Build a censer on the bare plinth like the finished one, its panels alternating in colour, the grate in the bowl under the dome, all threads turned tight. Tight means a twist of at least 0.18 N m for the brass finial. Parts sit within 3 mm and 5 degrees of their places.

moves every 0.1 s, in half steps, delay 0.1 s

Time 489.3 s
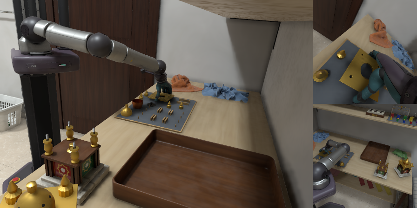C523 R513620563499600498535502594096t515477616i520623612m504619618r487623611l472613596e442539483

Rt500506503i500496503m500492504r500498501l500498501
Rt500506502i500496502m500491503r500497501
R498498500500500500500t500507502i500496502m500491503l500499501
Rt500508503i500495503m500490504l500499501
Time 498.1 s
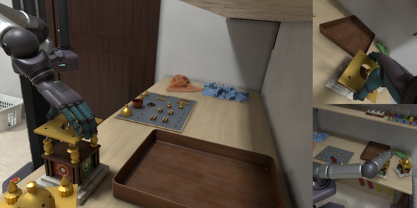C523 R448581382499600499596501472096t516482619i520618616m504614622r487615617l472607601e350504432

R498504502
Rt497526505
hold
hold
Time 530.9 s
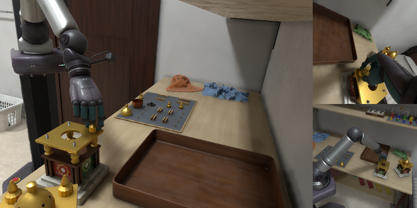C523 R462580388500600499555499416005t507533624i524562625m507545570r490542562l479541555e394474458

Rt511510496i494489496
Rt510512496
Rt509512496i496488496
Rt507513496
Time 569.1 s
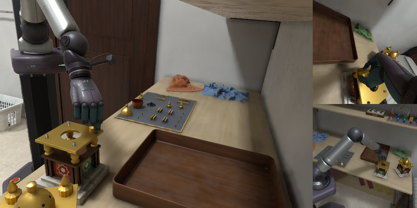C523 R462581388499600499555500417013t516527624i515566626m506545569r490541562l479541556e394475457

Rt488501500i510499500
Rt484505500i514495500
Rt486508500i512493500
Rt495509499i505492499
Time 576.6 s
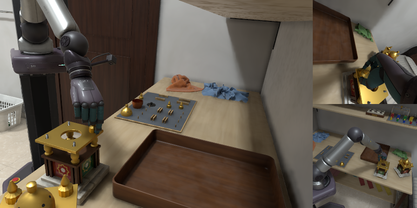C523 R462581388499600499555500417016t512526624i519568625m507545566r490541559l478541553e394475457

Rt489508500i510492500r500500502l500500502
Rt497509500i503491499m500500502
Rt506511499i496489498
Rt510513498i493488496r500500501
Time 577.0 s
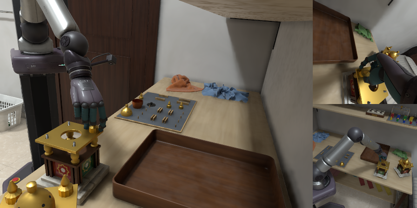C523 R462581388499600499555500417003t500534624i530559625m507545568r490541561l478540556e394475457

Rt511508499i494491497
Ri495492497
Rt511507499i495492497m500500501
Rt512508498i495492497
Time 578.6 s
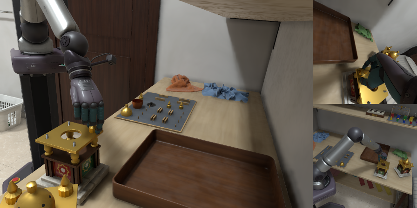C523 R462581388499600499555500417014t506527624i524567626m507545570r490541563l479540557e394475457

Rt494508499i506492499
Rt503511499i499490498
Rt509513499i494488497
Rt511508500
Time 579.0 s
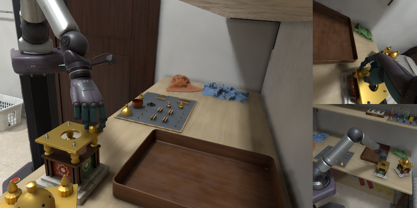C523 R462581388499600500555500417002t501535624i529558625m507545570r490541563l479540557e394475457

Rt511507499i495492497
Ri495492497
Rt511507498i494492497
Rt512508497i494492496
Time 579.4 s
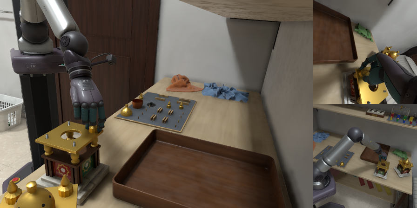C523 R462581388499600499555500417003t503534624i526559625m507545570r490541563l479540557e394475457

Rt512509497i494491496
Rt512510497i494490496
Rt511512496
Rt511513496i497489496
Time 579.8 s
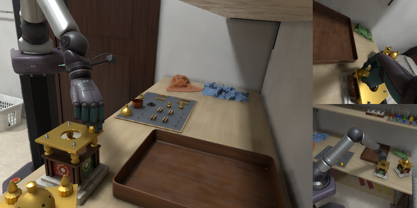C523 R462581388499600499555500417009t510530624i518563625m507545570r490541563l479540557e394475457

Rt505500500i497501500
Rt503498500i498503500
Rt501495500i499504500
Rt499496499i502503499
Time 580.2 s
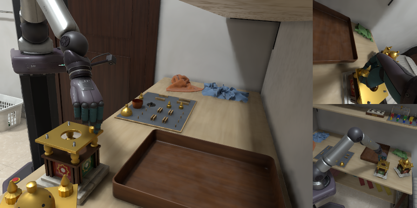C523 R462581388499600499555500417013t515527624i515567625m507545570r490541563l479540557e394475457

Rt493499500i507501500
Rt487503500i512497500
Rt485507500i513494500
Rt491508500i509493500
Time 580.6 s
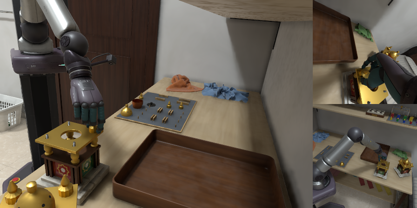C523 R462581388499600500555500417014t506527624i524566625m507545570r490541563l479540557e394475457

Rt499510499i501491499
Rt507512499i495488498
Rt510512498i493487496
Rt511508499i495491497
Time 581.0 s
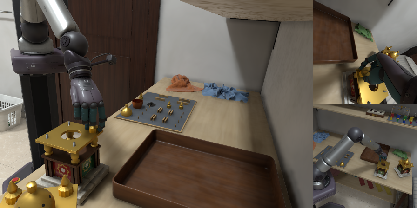C523 R462581388499600500555500417001t501535624i528558625m507545570r490541563l479540557e394475457

Ri495492497
Rt511507498
Rt511508498i494492496
Rt512509497i494491496
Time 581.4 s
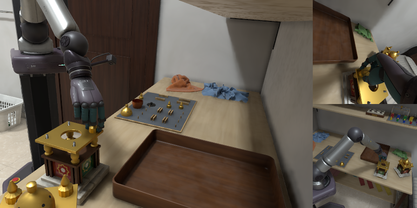C523 R462581388499600499555500417004t504533624i525560626m507545570r490541563l479540557e394475457

Rt513510497i494491496
Ri495490496
Rt512512496i496489496
hold
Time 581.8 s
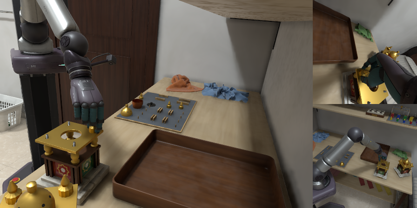C523 R462581388499600499555500417009t511530624i518564626m507545570r490541563l479540557e394475457

Rt504499500i497501500
Rt502496500i499504500
Rt500495500i500505500
Rt495497499i505503499
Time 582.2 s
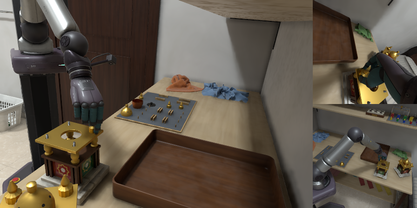C523 R462581388499600499555500417013t515527624i515566626m507545570r490541563l479540557e394475457

Rt489501500i510499500
Rt485506500i513494500
Rt487507500i511493500
Rt496509499i505492499
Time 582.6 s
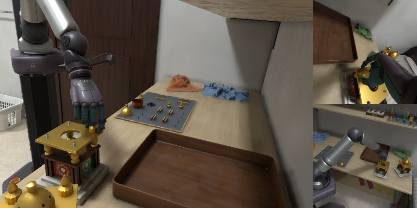C523 R462581388499600499555500417012t502528624i527565625m507545570r490541563l479540557e394475457

Rt505511499i498490498
Rt510513499i493487497
Rt511508500i494491498
Rt510507499
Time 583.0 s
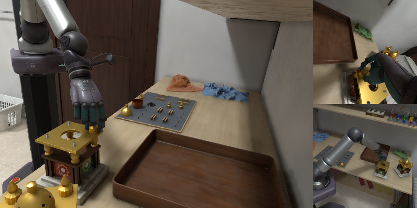C523 R462581388499600499555500417001t502535624i528558625m507545570r490541563l479540557e394475457

Rt511507498i495492496
Rt511508498i494492496
Rt512508497i494492496
Rt512509497i494491496
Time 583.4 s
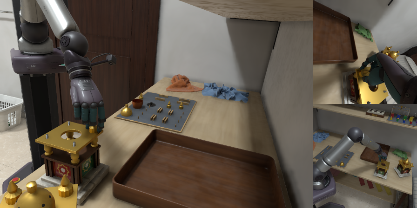C523 R462581388499600499555500417005t504533624i525560625m507545570r490541563l479540557e394475457

Rt512510496i494490496
Rt512512496
Ri497489496
Rt505500500i497501500
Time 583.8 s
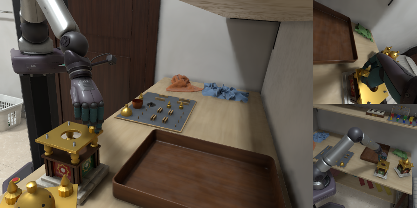C523 R462582388499600499555500417009t512530624i517563625m507545570r490541563l479540557e394475457

Rt503497500i498504500
Rt502495500i499505500
Rt498496500i503503500
Rt491499500i508500500
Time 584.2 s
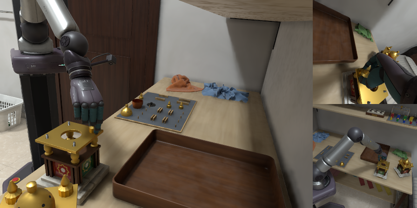C523 R462581388499600499555500417015t515526624i515568625m507545570r490541563l479540557e394475457

Rt486504500i513496500
Rt486507500i513493500
Rt492508500i507492500
Rt501510499i499491498
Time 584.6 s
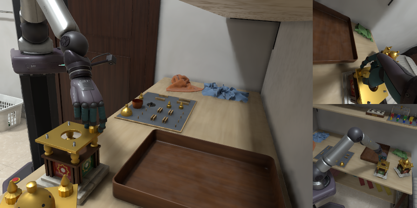C523 R462581388499600499555500417010t500530624i530563625m507545570r490541563l479540557e394475457

Rt508513499i494488497
Rt510512498i493488496
Rt510507499i495492497
Rt511507499
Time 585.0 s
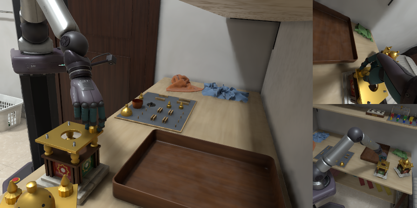C523 R462581388499600499555500417001t502535624i527558625m507545570r490541563l479540557e394475457

Ri495492497
Rt512508498i495492497
Rt513508497i494492496
Rt513509496i494491496
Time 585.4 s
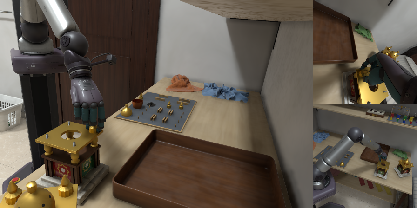C523 R462581388499600499555500417004t504533624i524560625m507545570r490541563l479540557e394475457

Rt513510496i495490496
Ri496489496
Rt510513497
Rt505498500i498503500
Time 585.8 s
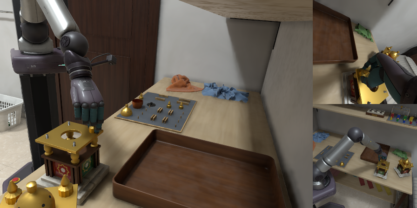C523 R462582388499600499556500417009t512530624i516563625m507545570r490541563l479540557e394475457

Rt504495500i499506500
Rt501495500i500505500
Rt494497500i505502500
Rt488502500i511498500
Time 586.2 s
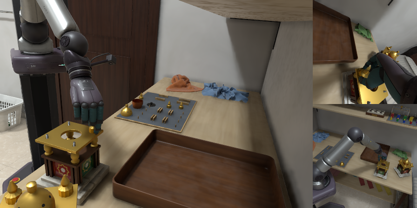C523 R462581388499600499555500417016t515526624i516568625m507545570r490541563l479540557e394475457

Rt486506500i514494500
Rt489508500i510493500
Rt498509500i503491499
Rt506512499i496489498
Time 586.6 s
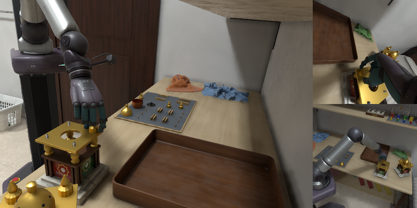C523 R462581388499600499555500417007t499531624i530562625m507545570r490541563l479540557e394475457

Rt510513498i493487496
Rt510508499i494492497
Rt510507499
Rt511507499
Rt512507498i495493497
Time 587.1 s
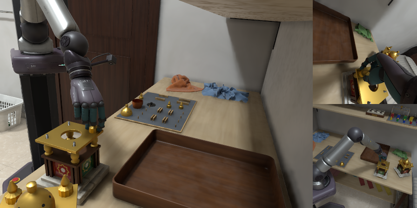C523 R462581388499600499555500417001t502535624i526558625m507545570r490541563l479540557e394475457

Rt513508498i494493497
Rt514508497i494492496
Ri495491497
Rt513511496i495490496
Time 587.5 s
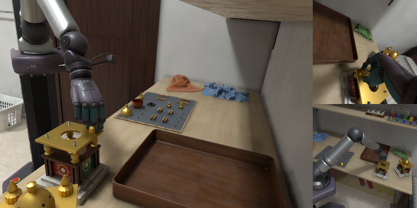C523 R463582388499600499556500417005t505533624i522561625m507545570r490541563l479540557e394475457

hold
Rt508498500i496502500
Rt507495500i498505500
Rt505495500i499506500
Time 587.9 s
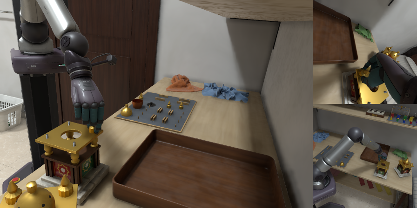C523 R463582388499600499556500417009t509530623i516563625m507545570r490541563l479540557e394475457

Rt498497500i503503500
Rt491500500i509500500
Rt486505500i513495500
Rt487507500i513493500
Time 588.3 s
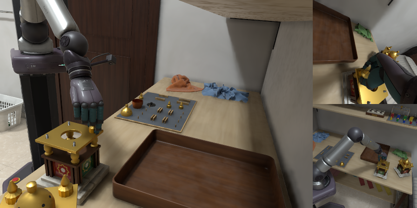C523 R462581388499600499555500417016t511525624i519568625m507545570r490541563l479540557e394475457

Rt494509500i506492499
Rt503511500i499490499
Rt509513499i493488497
Rt512508499
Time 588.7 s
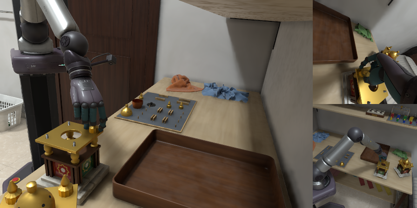C523 R462581388499600499555500417001t501535624i529558625m507545570r490541563l479540557e394475457

hold
Rt511506499i496492497
Rt512507499i495492497
Rt513507498i494492496
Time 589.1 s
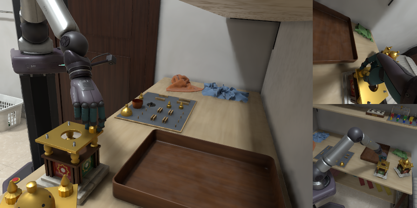C523 R462581388499600499556500417001t501535623i527558625m507545570r490541563l479540557e394475457

Rt514508498i493492496
Rt516508497i494492496
Ri495491496
Rt516510497i496490496
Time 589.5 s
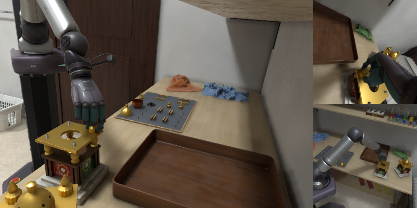C523 R463582388499600500556500417006t503532623i521561625m507545570r490541563l479540557e394475457

Rt512511498i497490497
Rt511506499i498494498
Rt511498501i498503500
Rt510494501i498506500
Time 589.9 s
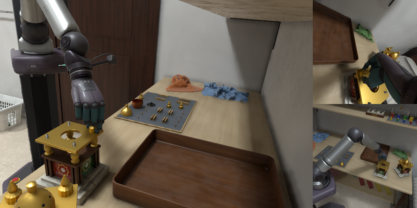C523 R463582388500600500556500417008t505531623i517562625m507545570r490541563l479540557e394475457

hold
hold
hold
Ri500501500
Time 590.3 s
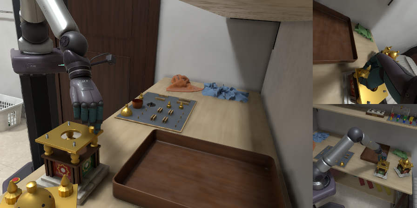C523 R462581388499600499555500417016t515525624i515568625m507545570r490541563l479540557e394475457

Ri500500501
Rm500500502r500500502l500500501
Rr500499503l500499503
Ri500497500m500499504r500499503
Rt500503501i500492500
hold
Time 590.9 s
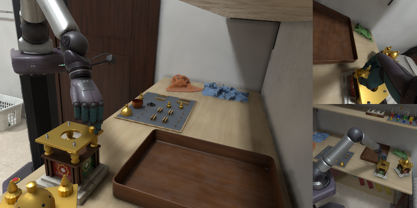C523 R462581388499600499555500417016t515525624i515568626m507545572r490540565l479540559e394475457

Rt500504500i500492499
Rt500505500i500498499
Rt501501500i501496499
Rt501505499i502490498l500500499
Rt501508497i502485496m500500497r500500497l500500497
Rt501511497i503483495l501500497
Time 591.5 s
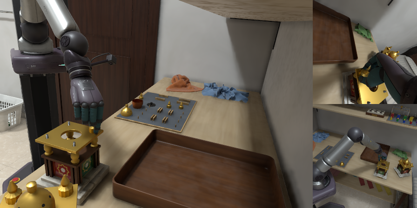C523 R462581388499600499555500417010t515529624i515563626m507544573r490540565l478539559e394475457

Ri502484495m500500497r500500497
Rm500500497r500500497l501501498
Rt500511497m500500497l501501498
Rm500500497r500500497l500500498
Rm500500497r500500497l500500498
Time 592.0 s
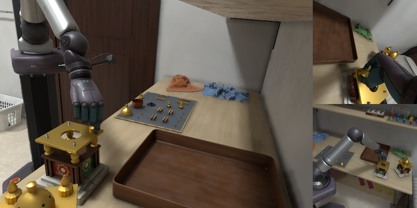C523 R462581388499600499555500417009t515529624i515563626m507544569r490540561l479540555e394475457

hold
Rm500500497r500501497l500501498
hold
Rm500500497l500501498
hold
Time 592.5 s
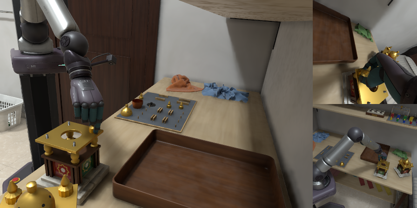C523 R462581388499600499555500417009t515529624i515563626m507544564r490541557l478541552e394475457

Rm500501498r500501499
hold
hold
Rr499501499
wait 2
Rt501510497i502490497m500500501r500500501l500500501
Rt500499500i500501500m500500502r500499502
Rt499495500i500505500m500500503l500499502
Rt495496500i504503500r500499502l501499502
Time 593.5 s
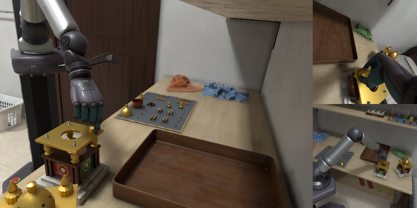C523 R462581388499600499555500417011t515529624i515564626m507545564r490541557l478541552e394475457

Rt490499500i510500500m500500502r500500502l501499502
Rt486504500i513495500m500500502r500500502
Rt488507500i512493500r500500502l500500502
Rt495508500i505492499m500500502
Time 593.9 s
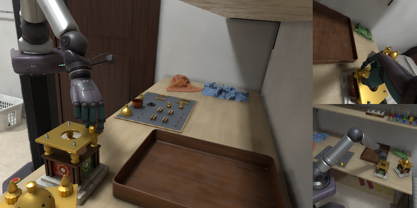C523 R462581388499600499555500417012t503527624i527564627m507545567r490541560l478540554e394475457

Rt504511499i498490498
Rt509513499i493487497r500500501
Rt511508499i493489497
hold
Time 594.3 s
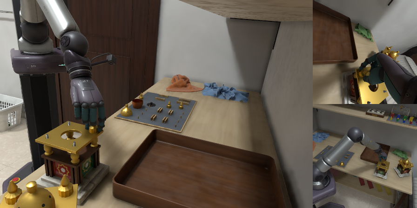C523 R462581388499600499555500417002t503534624i527558627m507545568r490541561l478540556e394475457

Rt511507499i495491497
Rt511508498i495491496m500500501l501500501
Rt512508498i494491496r500500501
Rt513509498i494491496
Rt514509497i494490496
Rt515510497i495490496
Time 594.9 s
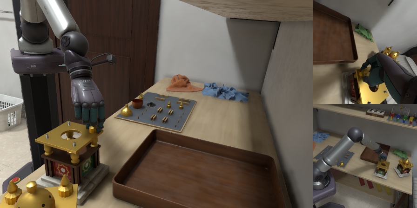C523 R463581388500600499556500417005t503533624i523560626m507545569r490541562l479540557e394475457

hold
Rt511498501i496502500
Rt511496501i497505500
Rt510494501i497506500
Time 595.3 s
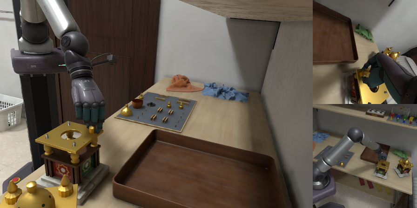C523 R463581388500600500556500417011t509528624i517563626m507545569r490541562l479540557e394475457

Rt501496500i501503500
Rt493499500i507500500
Rt487504500i512497500
Rt486507500i513494500
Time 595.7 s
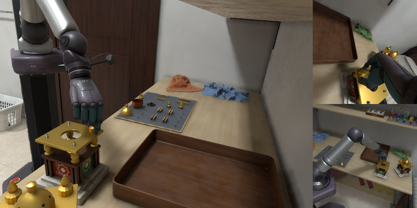C523 R462581388499600499555500417016t513525624i518567626m507545569r490541562l479540557e394475457

Rt491508500i508493500
Rt500510500i500491499
Rt508512499i495488497
Rt510512498i493487496
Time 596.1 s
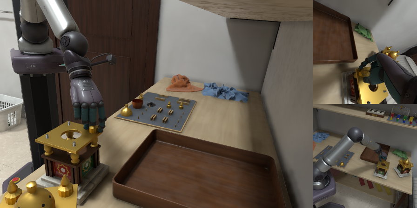C523 R462581388499600500555500417003t501535625i529559627m507545569r490541562l479540557e394475457

Rt511507499i494489497
Rt511507499
Rt512507499i494489496
Rt512508498i493489495
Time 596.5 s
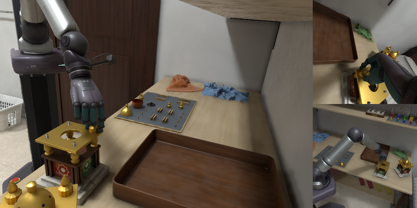C523 R462581388500600499555500417003t503534624i528560627m507545569r490541562l479540557e394475457

Rt513508497i493488495
Ri493487495
Rt514510497i493486495
Rt514511497
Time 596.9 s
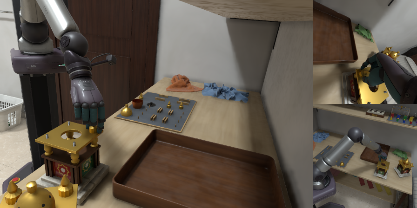C523 R463582388500600499556500417008t504532623i522564627m507545569r490541562l479540557e394475457

hold
Rt512508498i498487496
Rt511500500i497495498
Rt511494501i496501499
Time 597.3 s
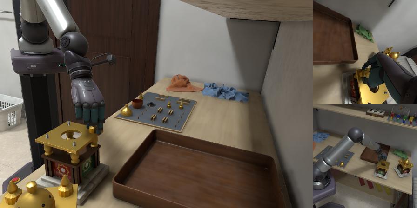C523 R463582388500600499557499418012t506529623i518567627m507545569r490541562l479540557e393475457

hold
hold
Ri500501500
hold
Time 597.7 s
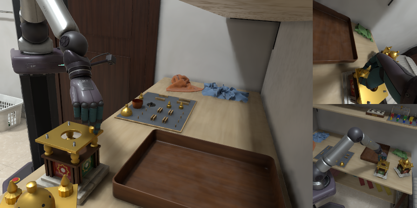C523 R462581388499600499555500417016t515525624i515567626m507545569r490541562l479540557e394475457

Ri500501500
Rm500500502r500500501
Ri500502499m499499504r500500502l500500502
hold
R498490500t500503500i500499499m499499503r500500502
R498468500l500499501
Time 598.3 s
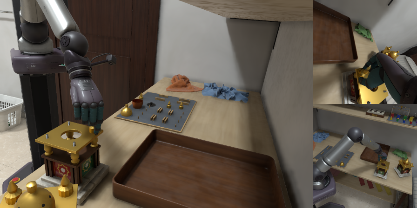C523 R462581388499600500555500417016t515525624i515568625m506544573r490541564l478540558e394475457

R498440502r500499501
R497406508r500499501
R499392522500498500500t500499500i500501500
R504406554502488500500e452452531
